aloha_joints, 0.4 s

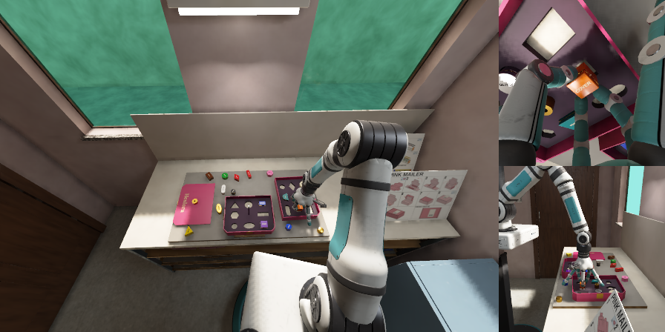R joints -1 41 117 0 21 -97, 507 11 69, 0 0 -100, -15 99 0, 29, tips 0 -22 147, 103 -33 138, 13 18 147, -14 18 147, -103 -33 138. Torso joints 738. Base. Camera 19 202 921, 64 13 -76, 20 -98 0
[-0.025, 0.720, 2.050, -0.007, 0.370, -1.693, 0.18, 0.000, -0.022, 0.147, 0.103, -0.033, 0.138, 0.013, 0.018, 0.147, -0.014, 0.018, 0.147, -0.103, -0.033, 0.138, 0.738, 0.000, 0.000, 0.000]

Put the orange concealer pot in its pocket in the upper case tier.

[-0.026, 0.754, 2.039, -0.008, 0.346, -1.692, 0.09, 0.000, -0.018, 0.146, 0.106, -0.034, 0.135, 0.012, 0.017, 0.146, -0.013, 0.016, 0.146, -0.107, -0.035, 0.133, 0.738, 0.000, 0.000, 0.000]
